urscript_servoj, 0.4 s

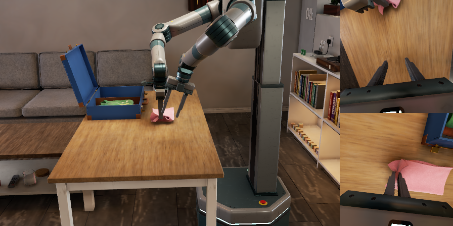R joints 73 -8 -116 79 76 -68 94, 485 133 39, 1 -7 -100, 0 -100 7, 9. L joints 80 71 -123 135 33 -60 -6, 434 364 136, 34 0 -94, -94 0 -34, 60. Torso joints 816. Base. Camera 440 2065 701, 0 -95 -32, -100 1 -2
servoj([1.2705, -0.1364, -2.0296, 1.3753, 1.3249, -1.1869, 1.6346]) # right
rq_move(237) # right
servoj([1.3962, 1.2380, -2.1452, 2.3531, 0.5677, -1.0510, -0.1042]) # left
rq_move(135) # left
set_torso([0.816])
set_base([0.000, 0.000, 0.0000])

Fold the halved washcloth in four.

servoj([1.3430, -0.0223, -2.0154, 1.5580, 1.3221, -1.1525, 1.6822]) # right
rq_move(245) # right
set_base([0.000, 0.000, 0.0006])
